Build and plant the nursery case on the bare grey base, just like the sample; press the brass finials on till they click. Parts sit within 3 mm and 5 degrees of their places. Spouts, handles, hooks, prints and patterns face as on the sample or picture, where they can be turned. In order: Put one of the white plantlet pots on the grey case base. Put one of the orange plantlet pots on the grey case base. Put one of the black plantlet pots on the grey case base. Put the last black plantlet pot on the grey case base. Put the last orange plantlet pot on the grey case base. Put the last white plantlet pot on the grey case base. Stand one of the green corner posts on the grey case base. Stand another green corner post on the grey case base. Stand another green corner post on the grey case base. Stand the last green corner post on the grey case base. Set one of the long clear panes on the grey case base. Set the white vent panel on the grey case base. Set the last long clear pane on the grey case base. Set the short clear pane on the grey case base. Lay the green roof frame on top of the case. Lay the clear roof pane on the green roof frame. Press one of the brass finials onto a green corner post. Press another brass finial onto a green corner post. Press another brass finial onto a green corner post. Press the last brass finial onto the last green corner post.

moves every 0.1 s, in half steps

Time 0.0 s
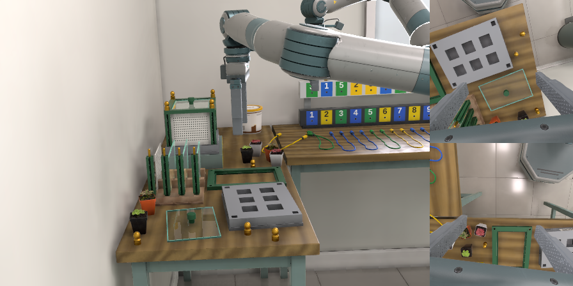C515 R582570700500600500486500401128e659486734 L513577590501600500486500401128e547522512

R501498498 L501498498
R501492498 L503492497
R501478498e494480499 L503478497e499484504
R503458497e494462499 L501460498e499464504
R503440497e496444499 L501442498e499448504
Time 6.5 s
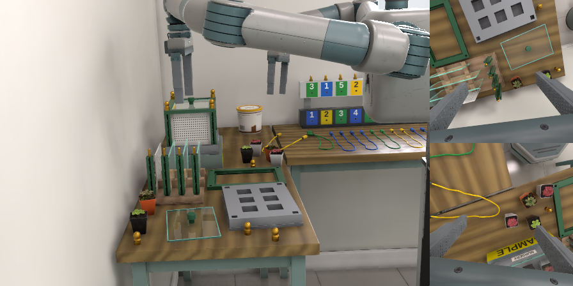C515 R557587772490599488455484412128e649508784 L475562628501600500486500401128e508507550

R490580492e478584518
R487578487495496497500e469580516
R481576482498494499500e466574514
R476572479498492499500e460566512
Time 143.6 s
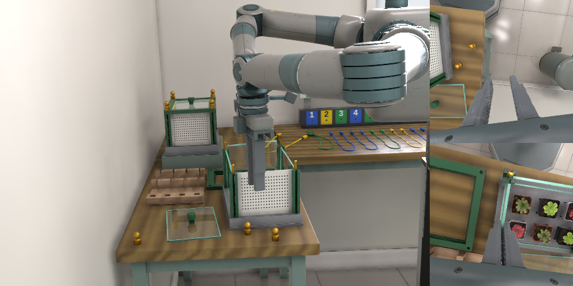C515 R524611646504600500506500400003e532512724 L519600538501600501525501403033e565528466

R504526501e494516493
hold
hold
hold
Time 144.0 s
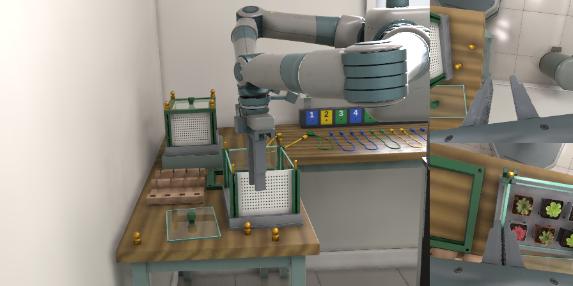C515 R525613646502600500506500400003e532513724 L520600538501600501525501403033e565528466

hold
hold
R505482503
R505458503
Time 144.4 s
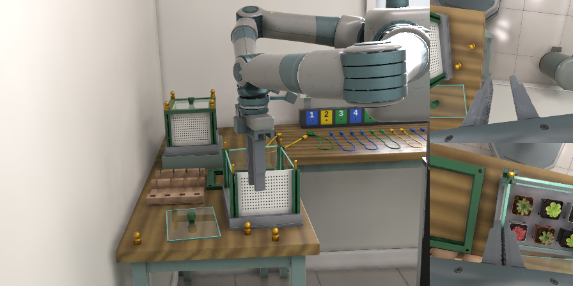C515 R524613646503600500506500400003e532512724 L520600538501600501525501403033e565528466

R504436501
R504424501
R504422501
R504422501e514452505
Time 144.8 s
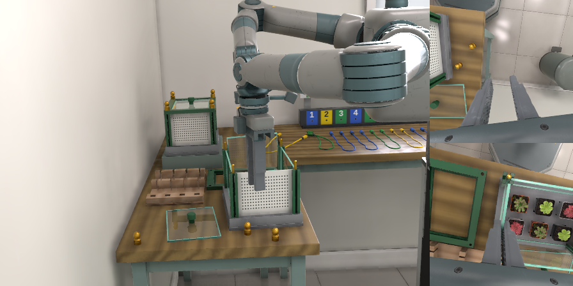C515 R525602646504600500506500400003e534506725 L520600538501600501525501403033e565528466

R502424501e515450505
R502426501
R502426501
R502424501
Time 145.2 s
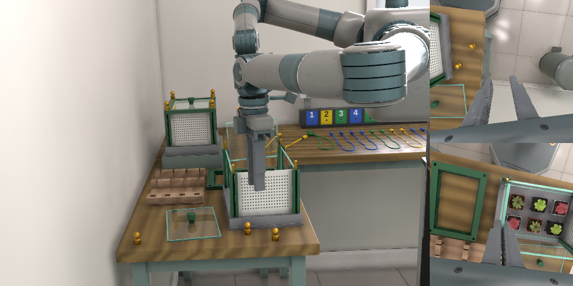C515 R525590646504600500506500400003e536499726 L520600538501600501525501403033e565528466

R502426501
R502426501
R502434501
R502440501e515466501
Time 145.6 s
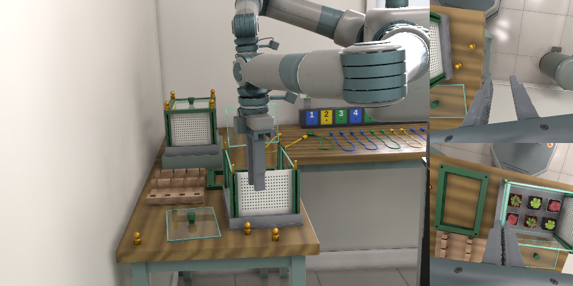C515 R525579646504600500506500400003e539493727 L520600538501600501525501403033e565528466

R503460503
hold
hold
R502496501
hold
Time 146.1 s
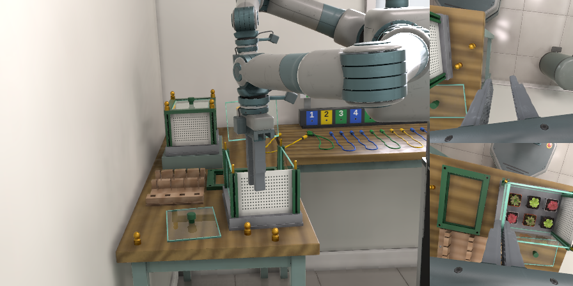C515 R525575646504600500506500400003e540489727 L520600538501600501525501403033e565528466

hold
hold
R502514501500498500500
R500528502
R500540502
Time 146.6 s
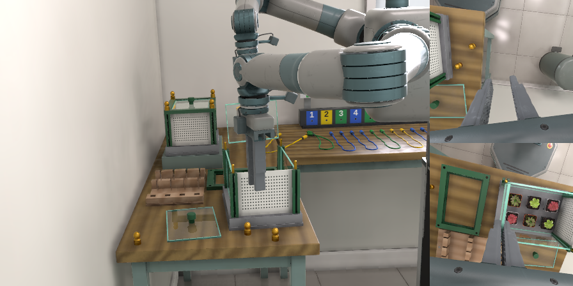C515 R525578646504600500507500400003e540490727 L520600538501600501525501403033e565528466

R500542502500498502500
R502538501
R504536501
R504542501
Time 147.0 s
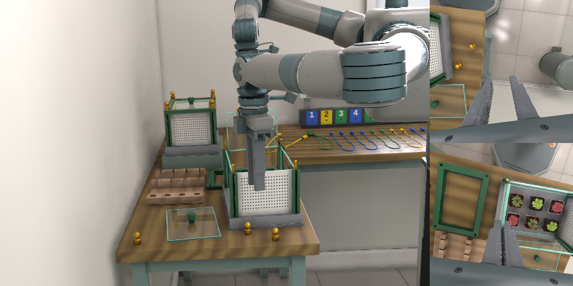C515 R524584646504600500507500400003e538494727 L520600538501600501525501403033e565528466

R502554501e486530495
R502574501e482542492
R502590501e477556491
R502600501e477562491
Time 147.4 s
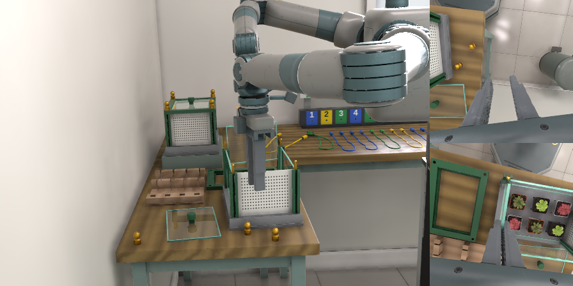C515 R524596646504600501507500400003e535500726 L520600538501600501525501403033e565528466

R502602501
R502590501
R502574501
R504554501
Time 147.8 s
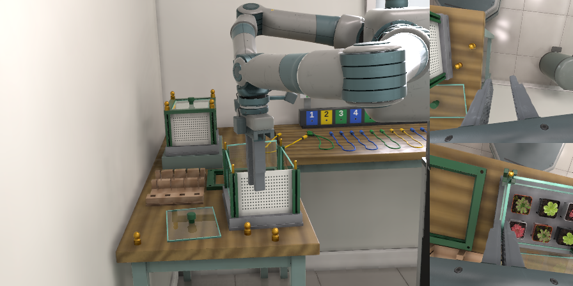C515 R524611646504600501507500400003e532510724 L520600538501600501525501403033e565528466

R504538501
hold
R502510501
hold
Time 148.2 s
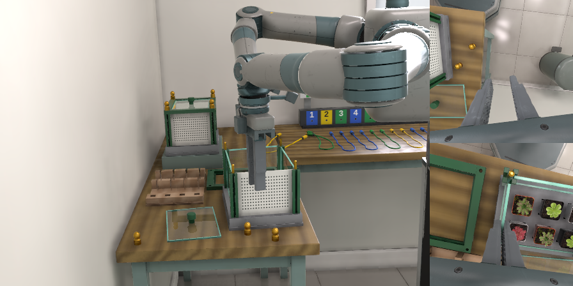C515 R525613646502600501507501400003e532513723 L520600538501600501525501403033e565528466

hold
hold
R502482501499500496500
R504458501
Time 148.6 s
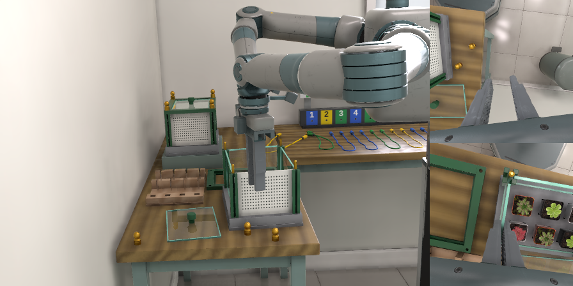C515 R524613646503600501507500400003e532513724 L520600538501600501525501403033e565528466

R506436501e510460506
R506424501e514446507
R506422501
R504424501
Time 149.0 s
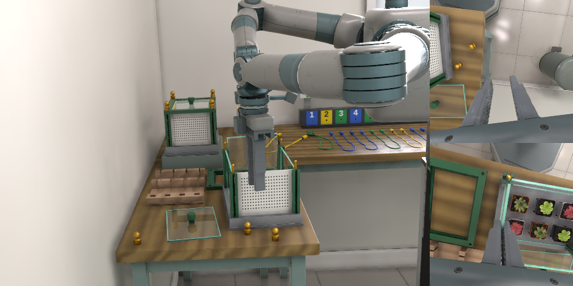C515 R525602646504600501507500400003e533506724 L520600538501600501525501403033e565528466

R502424501
R502424501
R502426501
R502426501
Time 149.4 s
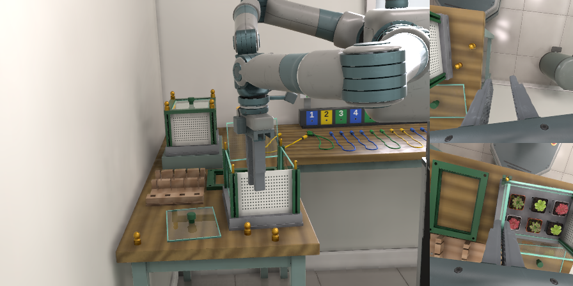C515 R525590646504600500507500400003e536499726 L519600538501600501525501403033e565528466

R502426501e515458505
R502426501e517456502
R502432501
R502442501
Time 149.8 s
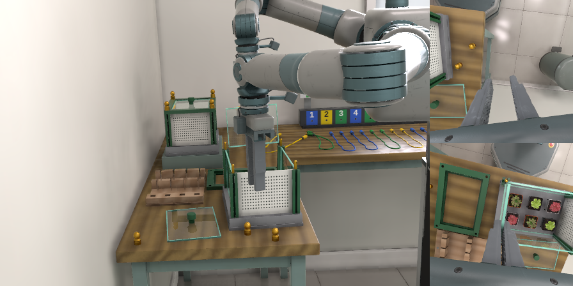C515 R525579646504600500507500400003e539492727 L520600538501600501525501403033e565528466

R502460501
hold
hold
hold
hold
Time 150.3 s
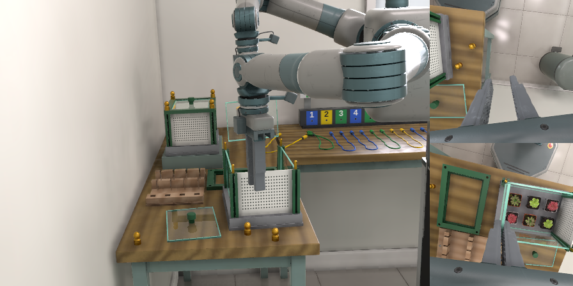C515 R525576646504600500507500400003e540489727 L520600538501600501525501403033e565528466

R502514501
R500532502
R501544504
R501544504
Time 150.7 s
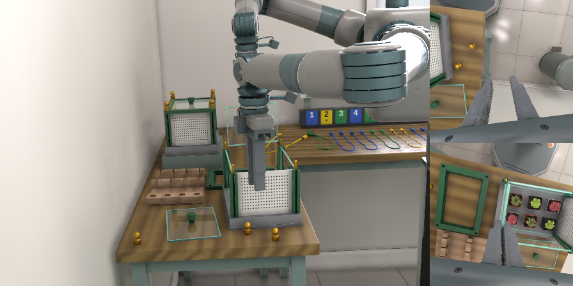C515 R524580646504600500507500400003e539492727 L520600538501600501525501403033e565528466

R501542504e489524498
R502546501e487528497
R502562501e485536495
R502584501e478554493
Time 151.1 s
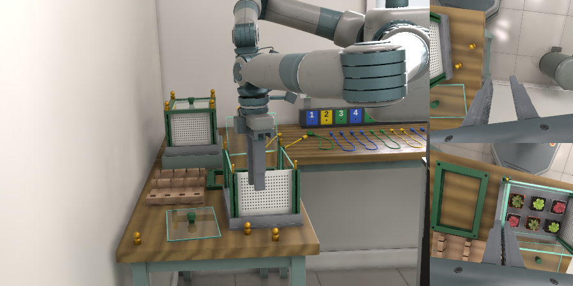C515 R524589646504600500507500400003e537496726 L520600538501600501525501403033e565527466

R502604501e475566492
R502612501e475570490
R502606501e477572491
R504592501e482562492
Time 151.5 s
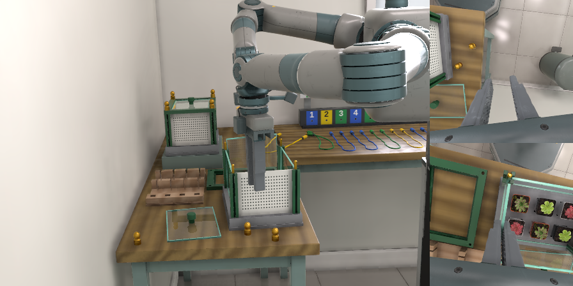C515 R524606646504600500507500400003e533506725 L519600538501600501525501403033e565528466

R504570501e486550495
R504548501e491536498
R502526501e495520497
Re498510499
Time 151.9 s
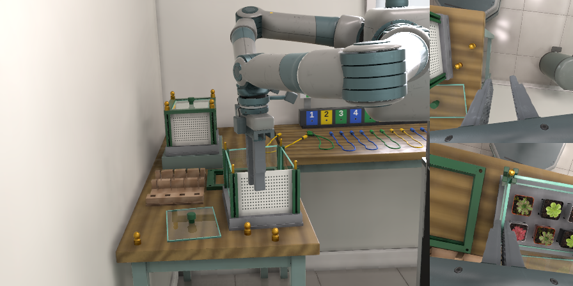C515 R524613646503600501507500400003e532513724 L520600538501600501525501403033e565527466

R502506501500500498500
R502506501
hold
hold
R502502501498500499500
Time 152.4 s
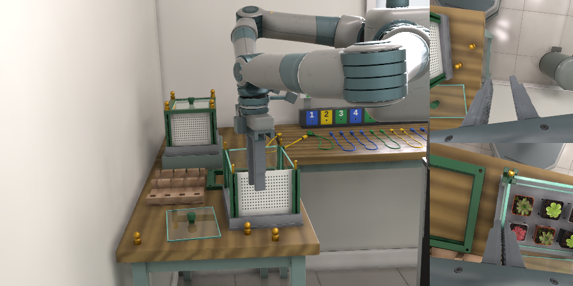C515 R525613646502600501507500400003e532513724 L520600538501600501525501403033e565528466

R502498501
R502498501498500500500
R500500500499500502500
hold
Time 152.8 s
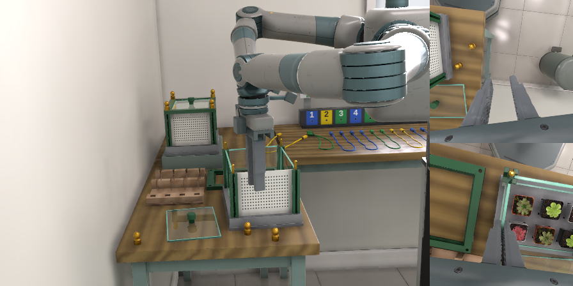C515 R525613646502600500507500400003e532513724 L519600538501600501525501403033e565528466

R500502500
hold
hold
R499500502
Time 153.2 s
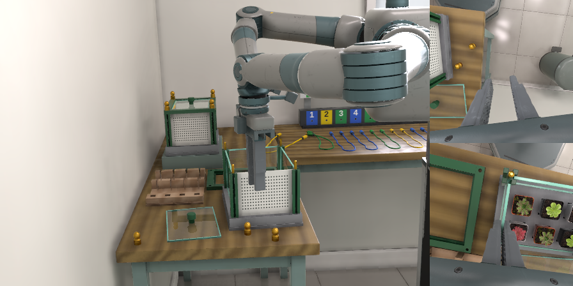C515 R525614646501600500506500400003e532513724 L520600538501600501525501403033e565528466

R499498502499500502500
R497498503
R496498501499500504500
R496500501
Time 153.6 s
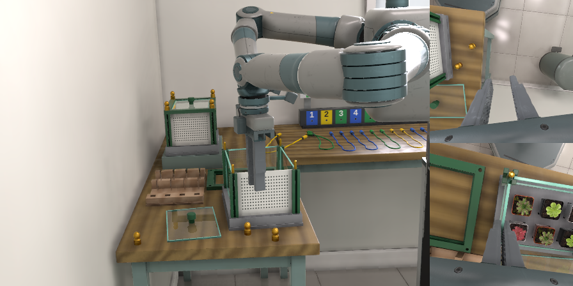C515 R524614646501600500506500400003e532513724 L520600538501600501525501403033e565528466

hold
hold
R500500502
hold
hold
R502498501500500500500
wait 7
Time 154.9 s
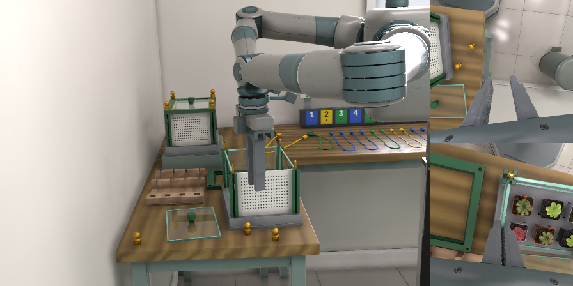C515 R524614646501600500507500400003e532513724 L520600538501600501525501403033e565528466

R502498501500500500517
hold
hold
hold
R504494501
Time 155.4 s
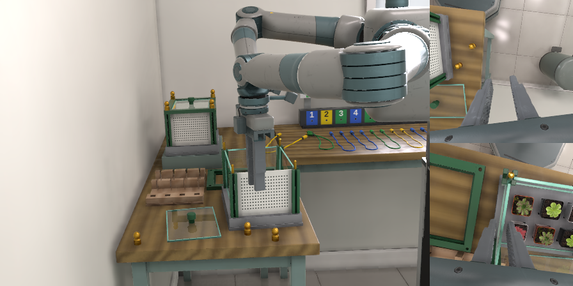C515 R524614646501600500507500400020e532513724 L520600538501600501525501403033e565527466

R513476503499500502500
R530458503499500504500
R557450507498500507500
R580454508498500507500
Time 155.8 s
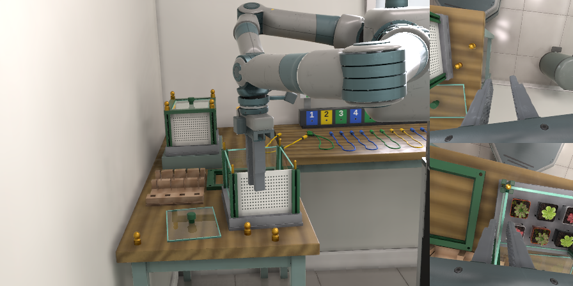C515 R529608647498600499507499400020e533509726 L519600538501600501525501403033e565527466

R591468509499500506500
R586480508e504482501
R574492507e500488498
R559498504e498492492
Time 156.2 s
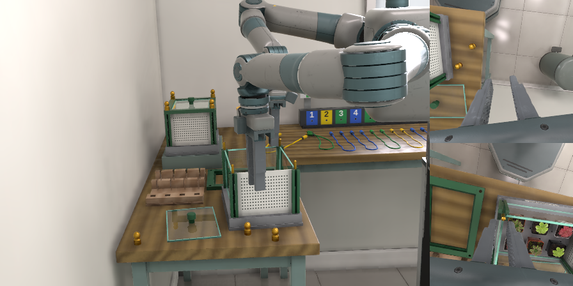C515 R542605648496600499507499400020e534506727 L520600538501600501525501403033e565528466

R540500505e499498494
R523500503
hold
hold
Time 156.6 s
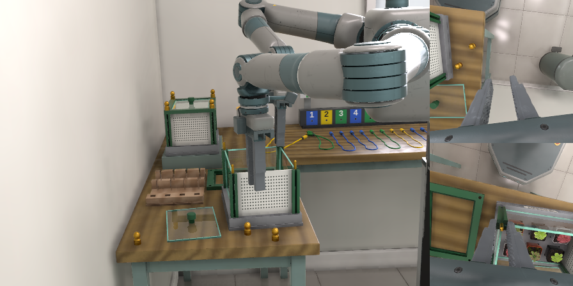C515 R546605648496600499507499400020e534505726 L520600538501600501525501403033e565528466

hold
R502498501500500500480
hold
hold
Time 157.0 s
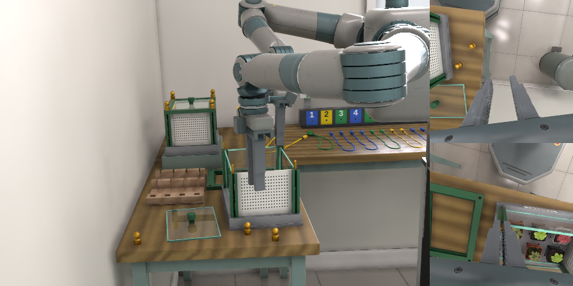C515 R546605648496600499507499400005e534505726 L520600538501600501525501403033e565528466

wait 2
R502506501
R502516501
R500522500
R498524500500500498500
R496526501499500496500
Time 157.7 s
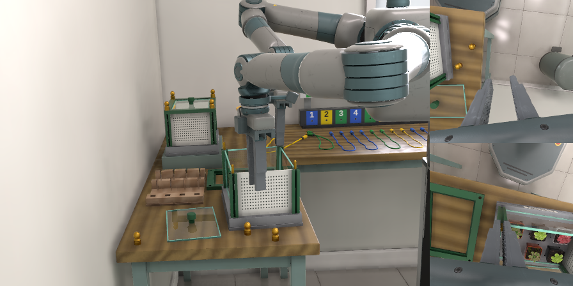C515 R545605648497600500507500400005e534506725 L520600538500600501525501403033e565527466

R495528503497500495500
R497528503
hold
R500520502
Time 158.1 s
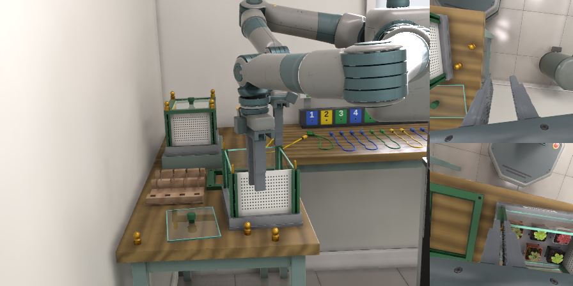C515 R545605648499600499507499400005e534506726 L520600538501600501525501403033e565528466

R503508503
R503502503
hold
R502502501500500500500
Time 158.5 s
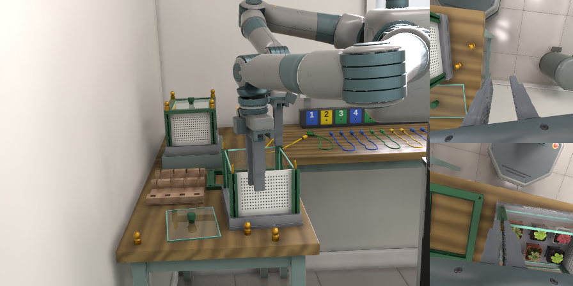C515 R545605648499600499507499400005e534506727 L519600538501600501525501403033e565528466

hold
hold
hold
R502502501500500500537
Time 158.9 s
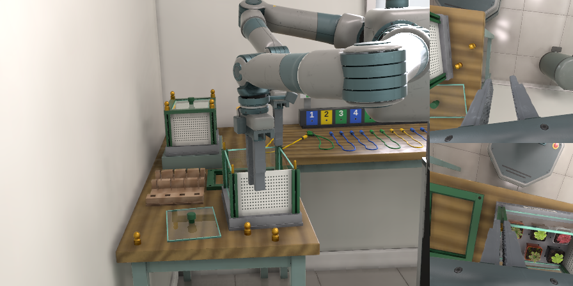C515 R545605648499600499507499400006e534506726 L520600538501600501525501403033e565528466

hold
hold
hold
R502492501
R502472501
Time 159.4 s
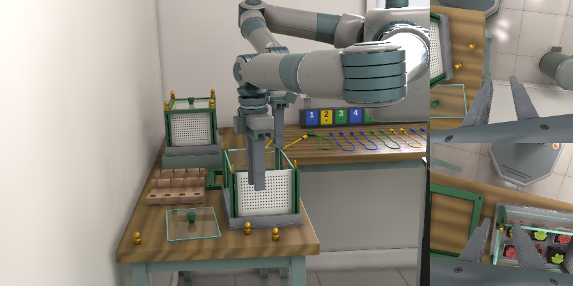C515 R545605648500600499507499400042e534506726 L520600538501600501525501403033e565528466

R496450507
R475442523500502500500e528456530
R451454543
R428492558500504500500
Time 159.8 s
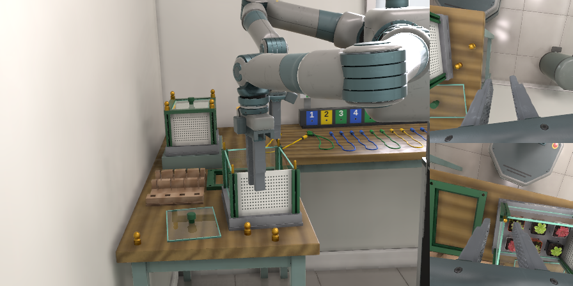C515 R541598650499600499506499400042e538501730 L520600538501600501525501403033e565528466

R419534567500506500500
R423576564500506500500
R433604555500506500500e501574529
R447622546500506500500
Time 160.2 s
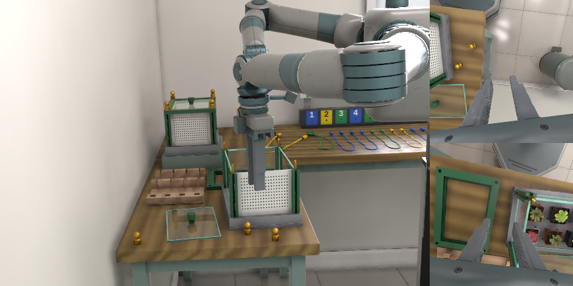C515 R528606660500600499503499400042e541508739 L519600538501600501525501403033e565528466

R455626537502506501500
R463624534
R468612528
R476592522500502502500
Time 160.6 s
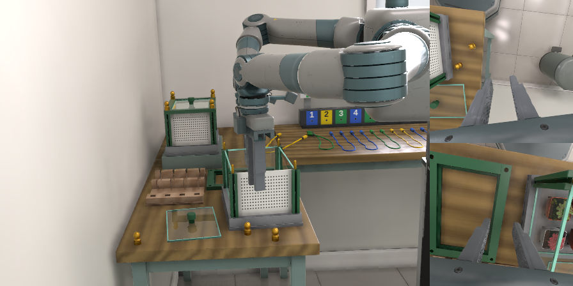C515 R521626665501600500501500400042e539521739 L520600538501600501525501403033e565527466

R485568516e494546493
R494540510
R499518504500502502500
hold
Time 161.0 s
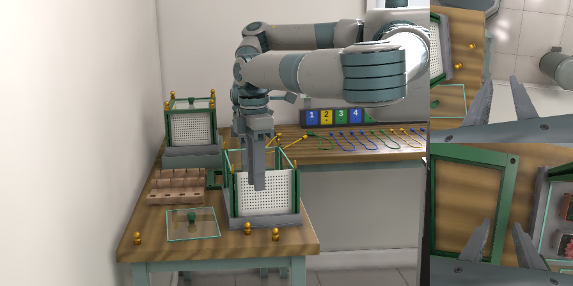C515 R519635667500600500500500400042e539527739 L520600538501600501525501403033e565528466

hold
hold
R500522502
R499544502
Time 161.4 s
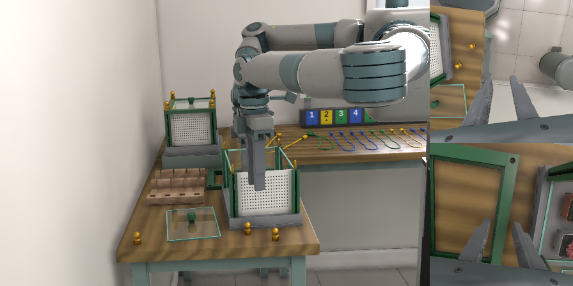C515 R519636667500600500499500400042e538527739 L520600538501600501525501403033e565528466

R499560502
R500558502
R502540500498500500500
hold
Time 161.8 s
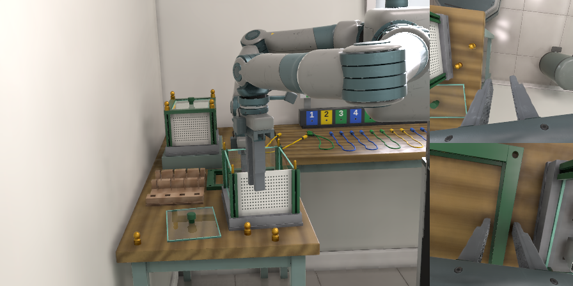C515 R519644667500600500499500400042e538534738 L519600538501600501525501403033e565528466

hold
hold
hold
R500500502500500500460
R500500502500500500460
